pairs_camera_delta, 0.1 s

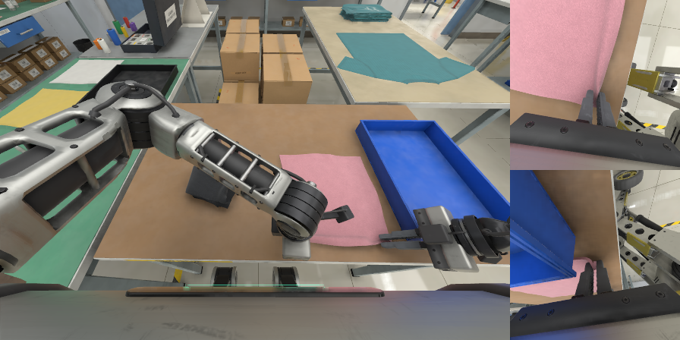R 316 170 406, -54 38 75, -11 85 -51, 7. L 92 162 414, 15 52 84, -9 85 -51, 9. Base. Head 0 55. Camera 1247, 0 -57 -82

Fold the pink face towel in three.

R: position x=+1 y=-1 z=+4 rotation rx=-0.5 ry=+0.3 rz=-0.1 grip=-5 | L: position x=+0 y=-1 z=+6 rotation rx=-0.3 ry=-0.3 rz=+0.2 grip=-4 | base forward=+0 left=+0 turn_left=+0.0
